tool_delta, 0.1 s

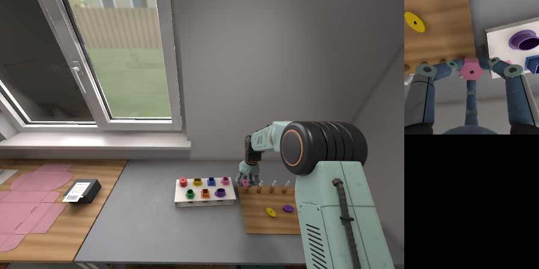R 220 655 493, 0 100 -1, -77 0 64, 33, tips 0 -25 146, 21 12 146, -23 13 146. Base. Camera 799, 0 58 81, 100 0 0

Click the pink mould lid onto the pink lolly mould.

R505552493500500488486t500506498i492495497m508496497 B500500500
